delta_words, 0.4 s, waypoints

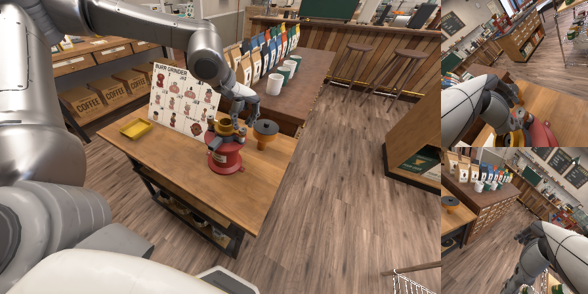R 500 102 77, 0 100 0, 42 0 91, 104, tips 9 -10 133, 25 112 135, 7 113 135, -11 113 131. L 71 314 413, 0 100 0, -88 0 -47, 29, tips 15 -28 134, 25 -74 136, 7 -74 135, -11 -43 71. Base. Head 25 45. Camera 546, 0 71 70, 100 0 0

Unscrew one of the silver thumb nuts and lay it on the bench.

R right 0 tipaway 0 L down 20 tipaway 0 open 1t500500500i500500500m500500500r500499500 B500500500
